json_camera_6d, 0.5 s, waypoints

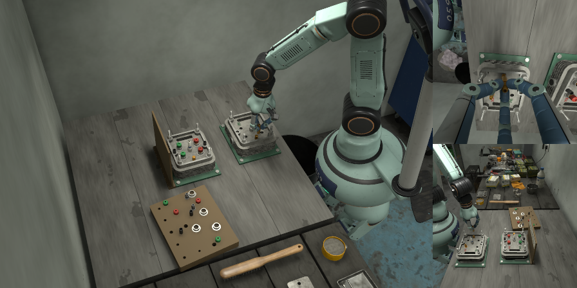R 149 -64 1638, 0 70 72, -100 -6 5, 7, tips 0 -11 146, 10 6 146, -10 6 146. Base. Camera 1287, 1 -69 -73
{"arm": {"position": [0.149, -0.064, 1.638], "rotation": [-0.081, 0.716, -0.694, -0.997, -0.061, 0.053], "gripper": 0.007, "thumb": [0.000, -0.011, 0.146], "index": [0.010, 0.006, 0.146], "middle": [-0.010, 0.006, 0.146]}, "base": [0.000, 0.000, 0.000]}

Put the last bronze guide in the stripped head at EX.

{"arm": {"position": [0.167, -0.077, 1.691], "rotation": [-0.073, 0.719, -0.691, -0.997, -0.050, 0.053], "gripper": 0.000, "thumb": [0.000, -0.003, 0.143], "index": [0.000, -0.001, 0.140], "middle": [-0.001, 0.000, 0.140]}, "base": [0.000, 0.000, 0.000]}
